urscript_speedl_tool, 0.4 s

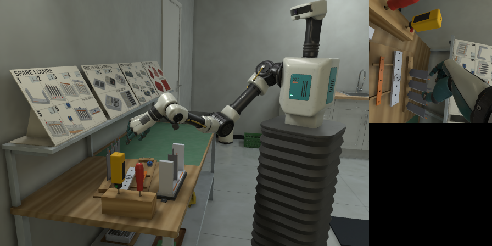R -209 366 1177, -42 78 47, -70 6 -72, 33, tips 15 13 124, 15 80 126, 7 44 75, -10 40 66, -22 39 59. Base. Camera 580, 1 23 97, 100 -2 0

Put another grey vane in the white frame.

speedl(in_tool([-0.068, 0.077, 0.059, -0.45, -0.03, -0.52]), a=5)
rq_move(165)
set_thumb([0.000, 0.000, 0.000])
set_index([0.000, 0.000, 0.000])
set_middle([0.000, 0.000, 0.000])
set_ring([0.000, 0.000, 0.000])
set_little([0.000, 0.000, 0.000])
set_base([0.000, 0.000, 0.000])
